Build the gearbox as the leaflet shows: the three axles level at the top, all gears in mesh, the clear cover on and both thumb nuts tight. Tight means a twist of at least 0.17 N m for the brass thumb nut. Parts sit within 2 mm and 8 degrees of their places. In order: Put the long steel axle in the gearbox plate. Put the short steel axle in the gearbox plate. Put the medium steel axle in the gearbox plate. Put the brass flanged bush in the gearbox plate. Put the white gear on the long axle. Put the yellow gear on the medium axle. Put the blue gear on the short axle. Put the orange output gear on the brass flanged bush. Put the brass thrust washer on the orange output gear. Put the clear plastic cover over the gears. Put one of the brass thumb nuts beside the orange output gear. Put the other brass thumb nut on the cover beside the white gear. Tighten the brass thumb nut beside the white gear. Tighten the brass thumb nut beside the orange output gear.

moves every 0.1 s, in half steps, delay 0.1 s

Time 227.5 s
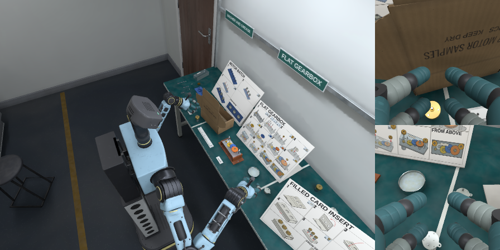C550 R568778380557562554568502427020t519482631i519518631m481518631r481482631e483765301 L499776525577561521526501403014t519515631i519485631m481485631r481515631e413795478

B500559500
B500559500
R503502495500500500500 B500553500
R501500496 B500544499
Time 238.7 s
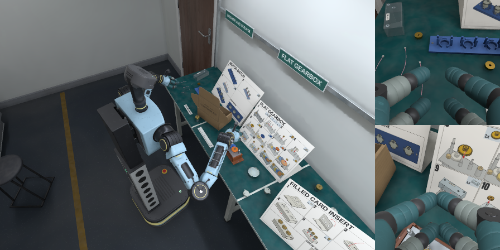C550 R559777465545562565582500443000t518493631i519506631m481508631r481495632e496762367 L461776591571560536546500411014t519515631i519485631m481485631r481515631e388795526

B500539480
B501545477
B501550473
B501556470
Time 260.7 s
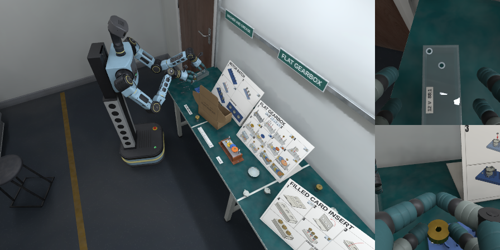C550 R497780607586544526529501404000t518492630i519505630m481518631r481483631e419785526 L513793659539587531561500421078t519547631i519453631m481453631r481547631e420775646

R440482383492480515500e467484376
R452488408493486511500
R469492443
hold
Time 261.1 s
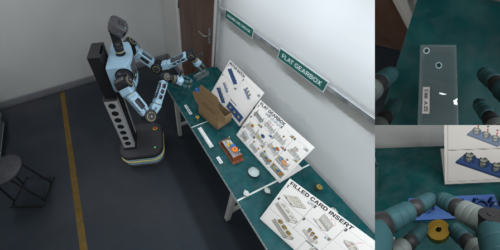C550 R489777591579551533538500408000t518492630i519505630m481518631r481483631e415783512 L513794658539587531562500421078t519547631i519453631m481453631r481547631e420775646

R492500488499498503500
R497500497
hold
hold
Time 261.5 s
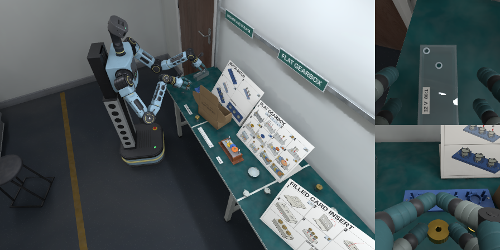C550 R487777587578553534540500408000t518492630i519505630m481518631r481483631e414782508 L513794659539587531562500421078t519547631i519453631m481453631r481547631e420775646

hold
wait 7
L497518499
L497538499
L497560499
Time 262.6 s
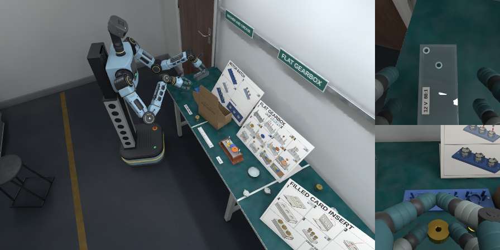C550 R487777587578553534540500408000t518492630i519505630m481518631r481483631e414782508 L513796658539587531562500421078t519547631i519453631m481453631r481547631e420775646

L497570499
L498566501
L498554501
L498534501
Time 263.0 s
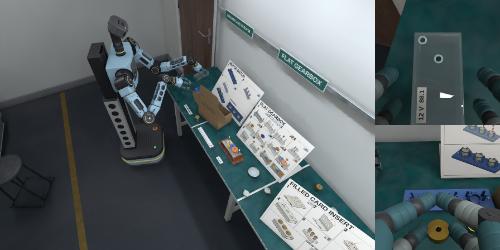C550 R487777587578553534540500408000t518492630i519505630m481518631r481483631e414782508 L513805658539587531562500421078t519547631i519453631m481453631r481547631e418777646

L498518501500500500500
hold
hold
hold
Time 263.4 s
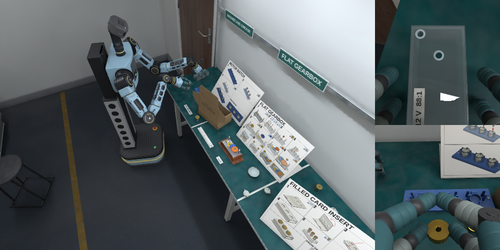C550 R487777587578553534540500408000t518492630i519505630m481518631r481483631e414782508 L513808658539587531562500421078t519547631i519453631m481453631r481547631e417778646

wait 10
Lt500492500i500510500m500510500r500490500
Lt500489500i500512500m500513500r500488500
Lt500489500i500512500m500512500r500488500
Rt500501499 Lt500489500i500512500m500512500r500488500
Lt500498500i500503500m500503500r500497500
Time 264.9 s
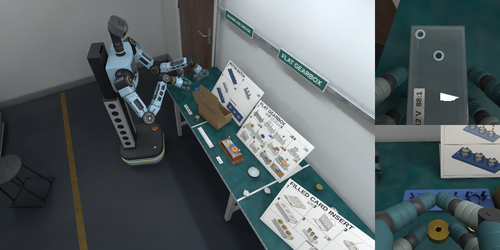C550 R487777587578553534540500408000t518492630i519505630m481518631r481483631e414782508 L513808658539587531562500421056t519536631i519464631m481464631r481536631e417778646

Lt500496499i500507499m500507499r500493499
Ri500497499 Lt500493498i500512498m500513498r500488498
Rt500502500 Li500514498m500514498r500486498
Lt500493499i500513498
hold
hold
hold
hold
hold
hold
hold
Rt500502499
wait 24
Ri500496498
hold
hold
hold
hold
hold
hold
hold
hold
hold
hold
L496486499
L495472497500506500500
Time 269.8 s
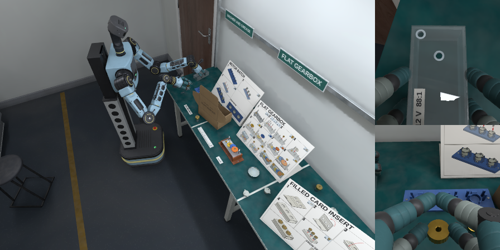C550 R487777587578553534540500408000t518492630i519505630m481518631r481483631e414782508 L513809658539587531562500421051t519534631i519467631m481467631r481534631e417778646

L489452493500520500500
L484440488500538500500
L475430481500558500500
L467426475500572500500e482518529
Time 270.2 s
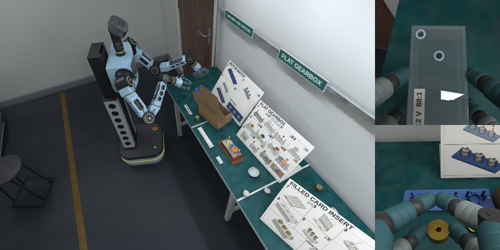C550 R487777587578553534540500408000t518492630i519505630m481518631r481483631e414782508 L511800656544587524549500413051t519534631i519467631m481467631r481534631e416779647

L459430469500582500500e481518533
L454436466500586500500e484516536
L449444464500588500500
L448450462500588500500
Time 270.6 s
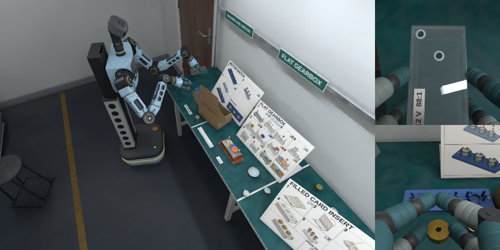C550 R487777587578553534540500408000t518492630i519505630m481518631r481483631e414782508 L506791652550587506513500401051t519534631i519467631m481467631r481534631e413782651

L446456461500588500500
L444462461500588500500
L442466462500588500500
L439468460500588500500
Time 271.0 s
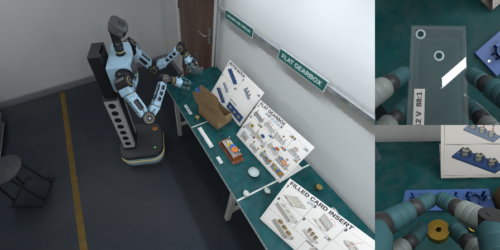C550 R487777587578553534540500408000t518492630i519505630m481518631r481483631e414783508 L498785645547587484467501406051t519534631i519467631m481467631r481534631e411783655

L437470459498588501500e506490538
L434472458498588501500e507484561
L430474457499588503500e506478580
L425478456499588503500e507472588
